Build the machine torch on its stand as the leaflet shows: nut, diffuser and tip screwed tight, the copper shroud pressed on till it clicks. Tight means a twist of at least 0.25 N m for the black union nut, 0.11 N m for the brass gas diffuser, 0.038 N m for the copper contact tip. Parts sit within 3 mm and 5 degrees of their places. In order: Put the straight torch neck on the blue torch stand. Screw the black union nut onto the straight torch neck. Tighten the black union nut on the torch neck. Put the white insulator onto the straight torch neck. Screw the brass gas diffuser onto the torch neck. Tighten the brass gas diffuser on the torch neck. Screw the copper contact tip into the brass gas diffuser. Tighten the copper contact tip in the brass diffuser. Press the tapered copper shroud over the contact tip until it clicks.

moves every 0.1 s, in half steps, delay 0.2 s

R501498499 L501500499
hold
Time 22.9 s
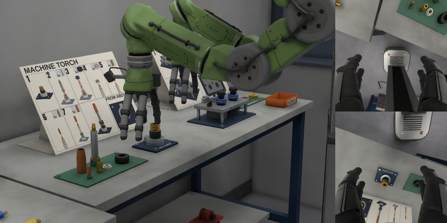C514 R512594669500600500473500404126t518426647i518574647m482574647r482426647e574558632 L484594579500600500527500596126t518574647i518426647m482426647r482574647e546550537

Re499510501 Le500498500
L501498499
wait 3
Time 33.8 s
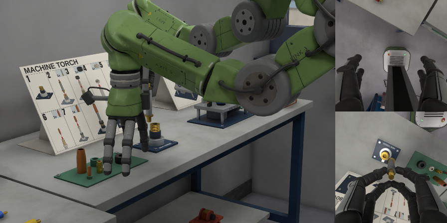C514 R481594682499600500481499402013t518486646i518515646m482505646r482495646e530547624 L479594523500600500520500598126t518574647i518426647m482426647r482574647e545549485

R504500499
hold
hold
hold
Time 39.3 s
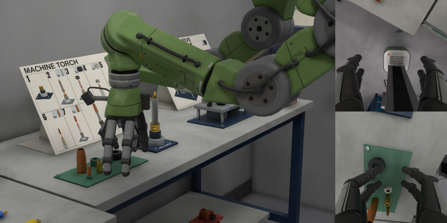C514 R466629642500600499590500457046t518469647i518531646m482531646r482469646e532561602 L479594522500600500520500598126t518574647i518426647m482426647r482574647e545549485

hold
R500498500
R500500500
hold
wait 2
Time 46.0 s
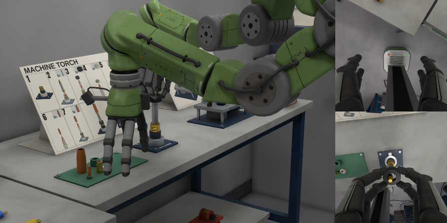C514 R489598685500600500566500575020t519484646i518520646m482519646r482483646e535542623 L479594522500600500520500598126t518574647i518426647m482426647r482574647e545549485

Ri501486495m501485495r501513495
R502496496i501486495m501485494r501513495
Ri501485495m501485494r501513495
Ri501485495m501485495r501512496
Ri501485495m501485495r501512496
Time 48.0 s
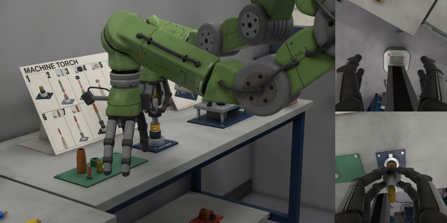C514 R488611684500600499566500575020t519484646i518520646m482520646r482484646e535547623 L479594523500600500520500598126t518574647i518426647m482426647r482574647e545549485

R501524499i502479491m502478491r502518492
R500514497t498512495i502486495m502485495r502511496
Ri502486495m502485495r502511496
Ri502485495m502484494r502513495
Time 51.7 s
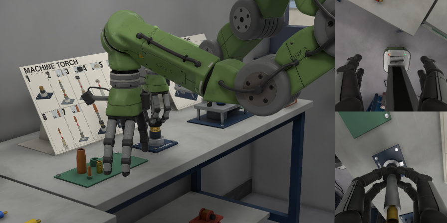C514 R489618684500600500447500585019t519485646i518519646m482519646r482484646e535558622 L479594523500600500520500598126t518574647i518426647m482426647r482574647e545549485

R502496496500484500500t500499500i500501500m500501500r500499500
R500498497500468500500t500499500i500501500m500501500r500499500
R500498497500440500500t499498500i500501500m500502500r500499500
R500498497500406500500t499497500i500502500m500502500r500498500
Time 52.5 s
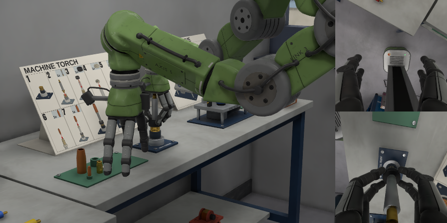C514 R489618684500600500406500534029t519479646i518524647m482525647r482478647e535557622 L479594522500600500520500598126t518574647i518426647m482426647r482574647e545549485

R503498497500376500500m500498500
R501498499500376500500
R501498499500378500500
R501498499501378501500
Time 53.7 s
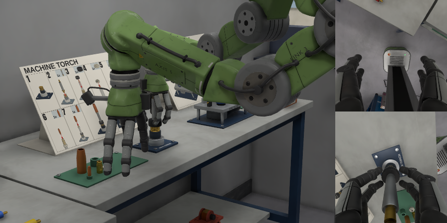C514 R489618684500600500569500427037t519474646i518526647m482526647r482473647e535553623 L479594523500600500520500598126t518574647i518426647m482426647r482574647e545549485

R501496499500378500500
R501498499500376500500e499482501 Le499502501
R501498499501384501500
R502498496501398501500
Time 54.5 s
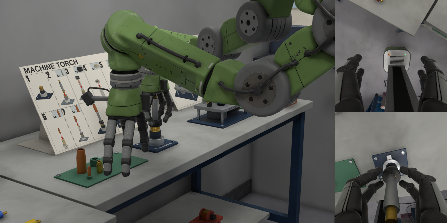C514 R489618684500600500570500571037t519474646i518526647m482526647r482473647e535549623 L479594522500600500520500598126t518574647i518426647m482426647r482574647e545549485

hold
Rt500504500i500495500m500495500r500505500
hold
Rt500504500i500495500m500495500r500505500
Rt500504500i500495500m500495500r500505500
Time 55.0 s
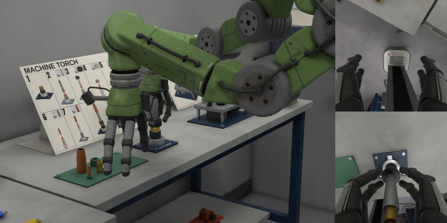C514 R489618685500600500567500574035t519475646i518525647m482525647r482474647e535549623 L479594523500600500520500598126t518574647i518426647m482426647r482574647e545549485

Rt500504500i500495500m500495500r500505500
Rt500499500i500499500m500499500r500505500
Rt500502499i500495498m500495498r500505498
Rt500509497i500486495m500486495r500513495
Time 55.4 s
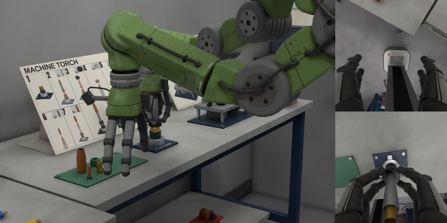C514 R489618685500600500567500574025t519479647i518521647m482520647r482480647e535549623 L479594523500600500520500598126t518574647i518426647m482426647r482574647e545549485

Rt500512496i500483493m500482493r500516493
Rm500484494
R500496497500514500500i500484494
R500496497500542500500t499511496i500482493m500483493r500518493
R500496497500574500500i500481493m500482493r500518493
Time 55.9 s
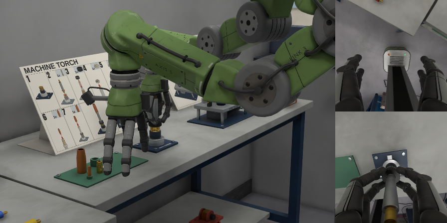C514 R489618685500600500567500574021t519481646i518519646m482518646r482482646e535549623 L479594523500600500520500598126t518574647i518426647m482426647r482574647e545549485

R500496497500602500500
R500496497500616500500t499512495i500480492m500481492r500519492
R500496497500622500500t500514495i500478491m500479491r500521491
R500496497500622500500
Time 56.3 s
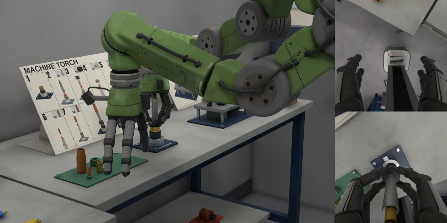C514 R489618685500600499594500534021t519481646i518518646m482518646r482482646e535550623 L479594523500600500520500598126t518574647i518426647m482426647r482574647e545549485

R503496497500622500500
R501496499500622500500t499513495
R501496499501624499500
R503496497500624500500
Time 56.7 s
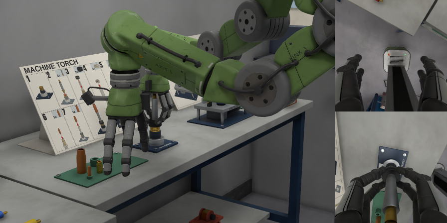C514 R489618685499600500586500449019t520482646i518518646m482517646r482482646e535552623 L479594523500600500520500598126t518574647i518426647m482426647r482574647e545549485

R501496499500622500500
R501496499500622500500
R503496497500624500500
R503496497500624500500
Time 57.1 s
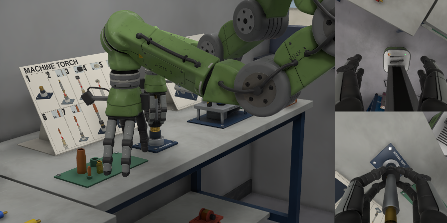C514 R489618685500600500515500401019t520482646i518518646m482517646r482482646e535554623 L479594523500600500520500598126t518574647i518426647m482426647r482574647e545549485

R503496497500622500500
R503496497500622500500
R503496497499622501500
R503496497499622501500
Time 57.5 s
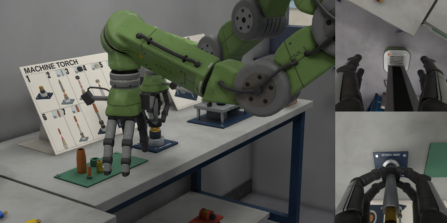C514 R489618685500600500433500426019t520482646i518518646m482517646r482482646e535555622 L479594523500600500520500598126t518574647i518426647m482426647r482574647e545549485

R502496496500624500500
R502496496500624500500
R502496496500622500500
R502496496500614500500
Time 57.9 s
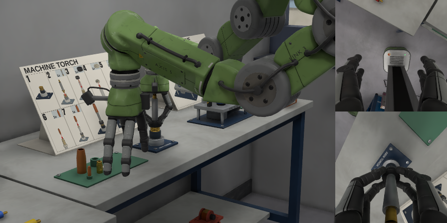C514 R489618685500600500400500505019t520482646i518518646m482517646r482482646e535556623 L479594523500600500520500598126t518574647i518426647m482426647r482574647e545549485

R502496496500600500500
R502496496500572500500
R502496496500536500500
hold
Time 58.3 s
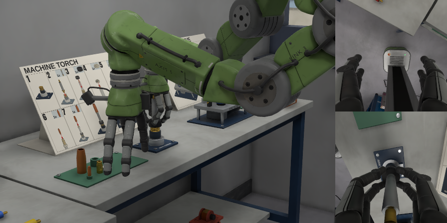C514 R489618685500600500435500576019t520483646i518518646m482517646r482482646e535557623 L479594523500600500520500598126t518574647i518426647m482426647r482574647e545549485

Rt498513495i501479491m501480492r501521491
Ri501479491m501480492r501521491
Rt499507497i501489496m501489496r501511496
R502496496501496501500t501500500i500499500m500499500r500501500
R502496496501484501500t501499500i500501500m500501500r500499500
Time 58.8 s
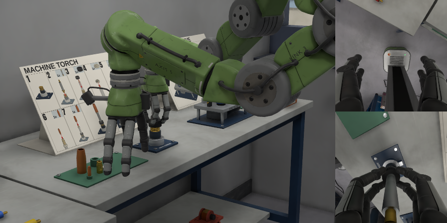C514 R489618685500600500448500586019t519482646i518518646m482517646r482482646e535557623 L479594523500600500520500598126t518574647i518426647m482426647r482574647e545549485

R502496496500468500500t500499500i500501500r500499500
R502498496500444500500t500498499i500501499m500501499r500498499
R500498497500414500500t500497499i500501499m500502499r500498499
R500498497500394500500t499493501i500505500m500506500r500494500
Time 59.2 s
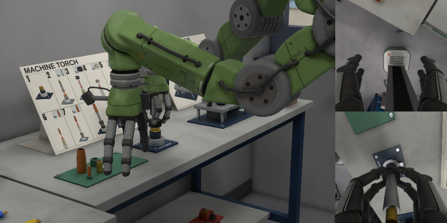C514 R489618685500600500439500579024t520481646i518521647m482520647r482480646e535557622 L479594523500600500520500598126t518574647i518426647m482426647r482574647e545549485

R502498496500388500500i500506500m500507500
R503498497500386500500i500504501m500505501r500496501
R501498499500386500500m500502500
R501498499500386500500
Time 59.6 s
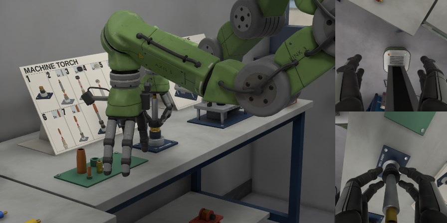C514 R489618684500600500401500512036t519474646i518526646m482526646r482475646e535556623 L479594522500600500520500598126t518574647i518426647m482426647r482574647e545549485

R501498499500386500500
R503498497500386500500
R501498499501386501500
R503498497501386501500
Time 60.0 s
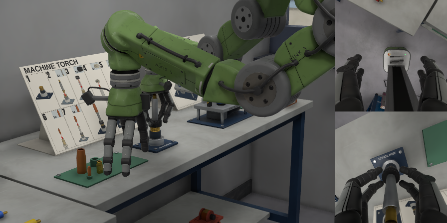C514 R489618685500600499424500435037t519474647i518527647m482527646r482474647e535555623 L479594523500600500520500598126t518574647i518426647m482426647r482574647e545549485

R500498497503386500500
R500498497501388499500
R502498496500388500500
R501498499500386500500
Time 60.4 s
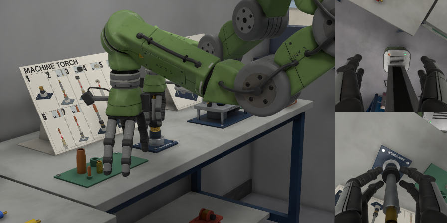C514 R489618685500600500497500400037t519474647i518527647m482527646r482474647e535554623 L479594522500600500520500598126t518574647i518426647m482426647r482574647e545549485

R501500499500386500500
R501498499501386501500
R503498497501386501500
R503498497500386500500
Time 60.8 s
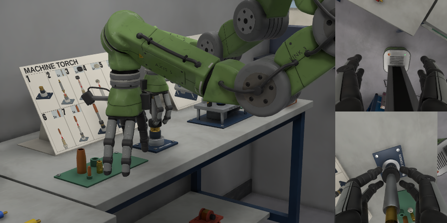C514 R489618685500600500571500429037t519474647i518527647m482527646r482474647e535553623 L479594522500600500520500598126t518574647i518426647m482426647r482574647e545549485

R500498497501388499500
R500498497501386501500
R501498499501386501500
R503498497500394500500
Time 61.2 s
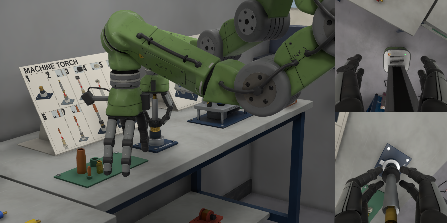C514 R489618685500600500600500503037t519474647i518527647m482527646r482474647e535551623 L479594523500600500520500598126t518574647i518426647m482426647r482574647e545549485

R503498497500406500500
R501498499500434500500
R501498499500468500500
hold
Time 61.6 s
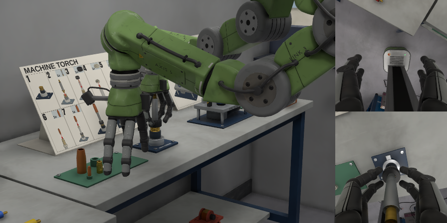C514 R489618685500600500573500569037t519474647i518527647m482527646r482474647e535550623 L479594522500600500520500598126t518574647i518426647m482426647r482574647e545549485

hold
Rt499503500i500496500m500498500r500503500
Rt499505500i500494500m500496500r500505500
Rt500505500i500494500r500505500
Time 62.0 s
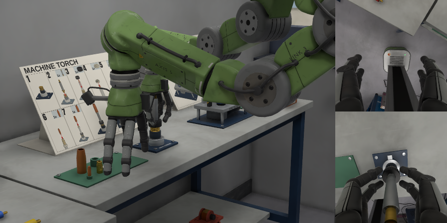C514 R489618685500600500567500574037t519474647i518527647m482527646r482474647e535549623 L479594523500600500520500598126t518574647i518426647m482426647r482574647e545549485

Rt500505500i500494500m500496501r500505500
Rt500505500i500494500m500496501r500505500
Rt500499500i500499499m500495500r500505500
Rt500499500m500494500r500501500
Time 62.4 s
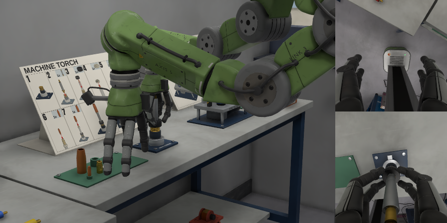C514 R489618685500600500567500574026t518479647i518521647m482522647r482479647e535549623 L479594522500600500520500598126t518574647i518426647m482426647r482574647e545549485

Rt500505498i500492497m500495498r500505498
Rt500511496i500485495m500488495r500513495
Rt500514495i500480493m500483493r500518493
R500498497500504500500
R500496497500528500500
R501496499500558500500t499513496i500479492m500482493r500518493
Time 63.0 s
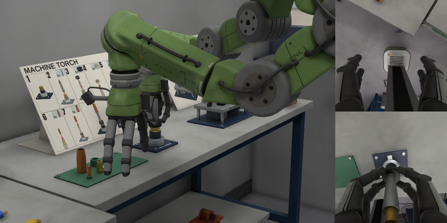C514 R489618685500600500567500574022t519481646i518519646m482518646r482482646e535549623 L479594523500600500520500598126t518574647i518426647m482426647r482574647e545549485

R501498499500590500500t499510496i500482493m500484494r500516494
R503498497500610500500m500485494
R502496496501620499500t499512495i500480492m500483493r500518492
R500496497500622500500t499514495i500478491m500481492r500521491
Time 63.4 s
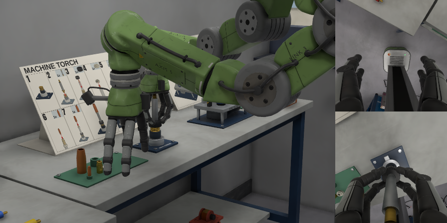C514 R489618685500600499590500543020t519482646i518518646m482518646r482482646e535550623 L479594523500600500520500598126t518574647i518426647m482426647r482574647e545549485

R500498497500624500500t499516494i500476490m500479491r500523490
R503496497500624500500r500522491
R503496497500622500500t499515494
R503496497500622500500
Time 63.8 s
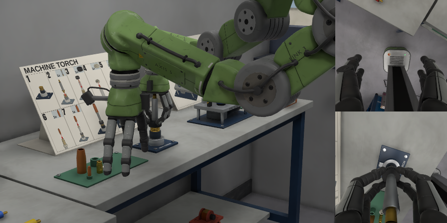C514 R489618685500600500591500459020t519482646i518518646m482518646r482483646e535552623 L479594523500600500520500598126t518574647i518426647m482426647r482574647e545549485

R503496497500622500500
R503496497500622500500
R503496497500624500500
R503496497500624500500
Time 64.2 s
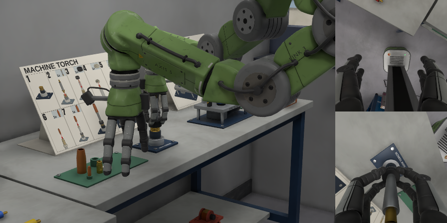C514 R489618685500600500526500404019t519482646i518518646m482517646r482482646e535554622 L479594523500600500520500598126t518574647i518426647m482426647r482574647e545549485

R502496496500622500500
R502496496499622501500
R503496497499624501500
R503496497500622500500
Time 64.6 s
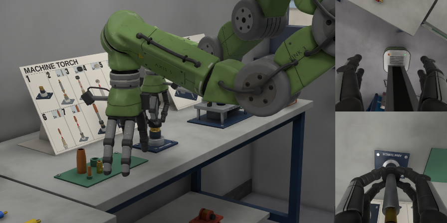C514 R489618685500600501442500419019t519482646i518518646m482517646r482482646e535555622 L479594523500600500520500598126t518574647i518426647m482426647r482574647e545549485

R502496496500622500500
R502496496500622500500
R502496496499624501500i501476489m501480492r501522490
R502496496499622501500
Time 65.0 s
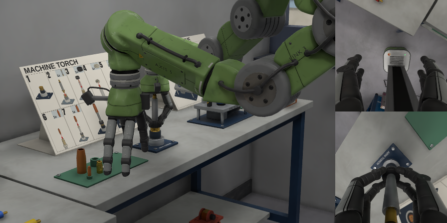C514 R489618685500600501400500494019t519482646i518518646m482517646r482482646e535556622 L479594523500600500520500598126t518574647i518426647m482426647r482574647e545549485

R502496496500608500500
R502496496500588500500
R502496496500554500500
hold
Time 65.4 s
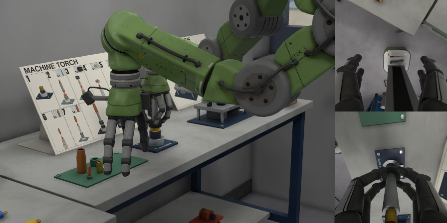C514 R489618685500600500429500571019t519483646i518518646m482518646r482483646e535557623 L479594523500600500520500598126t518574647i518426647m482426647r482574647e545549485

hold
hold
R502496496501496501500t499507497i501487495m501489496r501512496
R502496496501490501500t500499500i500499500m500499500r500501500
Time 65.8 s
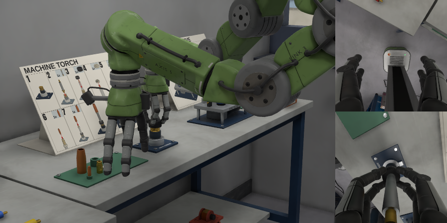C514 R489618685500600500448500586019t519483646i518518646m482518646r482483646e535557623 L479594523500600500520500598126t518574647i518426647m482426647r482574647e545549485

R502496496500476500500i500501500m500501500r500499500
R502496496500456500500t500499500i500501500m500501500r500499500
R500496497500424500500t500498499i500501499m500501499r500498499
R500498497500396500500t500497499i500501499m500502499r500498499
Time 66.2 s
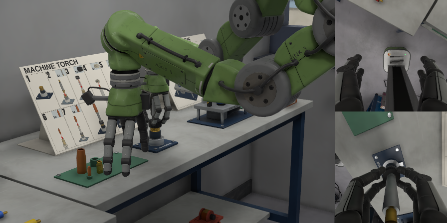C514 R489618685500600500439500579024t519481646i518521647m482520647r482481647e535557623 L479594523500600500520500598126t518574647i518426647m482426647r482574647e545549485

R500498497500382500500t499493500i500505499m500506499r500493499
R502498496500380500500t499495501m500507500r500493500
R503498497500380500500i500504500r500496500
R501498499500380500500m500501501r500499501
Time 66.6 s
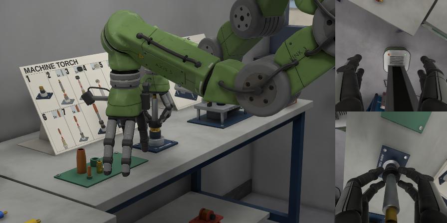C514 R489618685500600500401500517032t519476646i518524646m482524646r482476646e535556623 L479594522500600500520500598126t518574647i518426647m482426647r482574647e545549485

R501498499500380500500
R501498499501380501500
R501498499501380501500
R503498497500380500500
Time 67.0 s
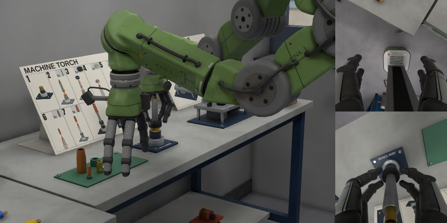C514 R489618684500600500424500436036t518474646i518526646m482527647r482473647e535555623 L479594523500600500520500598126t518574647i518426647m482426647r482574647e545549485

R502498496501380499500
R500498497501380499500
R501498499500380500500
R501498499500380500500
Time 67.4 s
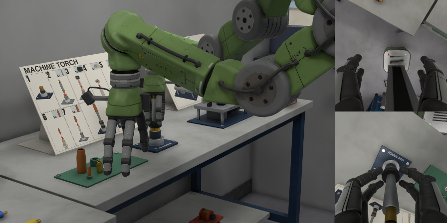C514 R489618684500600500500500400036t518474646i518526646m482527647r482473647e535554623 L479594523500600500520500598126t518574647i518426647m482426647r482574647e545549485

R503498497501380501500
R500498497501380501500
R503498497500382500500
R501498499500380500500
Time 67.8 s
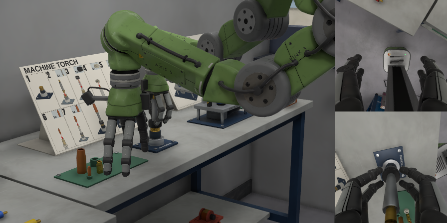C514 R489618685500600500576500435036t518474646i518526646m482527647r482473647e535553623 L479594523500600500520500598126t518574647i518426647m482426647r482574647e545549485

R501498499500380500500
R501498499501380501500
R500498497501380501500
R502498496500382500500
